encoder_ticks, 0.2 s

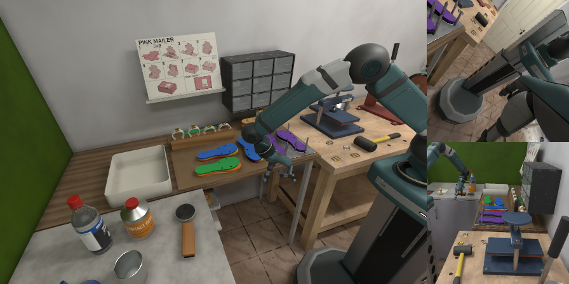R joints 30 41 94 82 165, 417 -209 1011, 5 15 -99, -95 31 0, 68, tips 16 -10 124, 15 103 125, 6 43 74. Torso joints 731. Base. Camera 789 301 1581, -19 -82 -54, -96 26 -6
2384,2516,3120,2985,3929,68,16,-10,124,15,103,125,6,43,74,731,0,0,2048

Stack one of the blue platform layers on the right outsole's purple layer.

2385,2514,3123,2985,3928,68,15,-9,125,15,104,125,6,43,74,731,14,0,2046
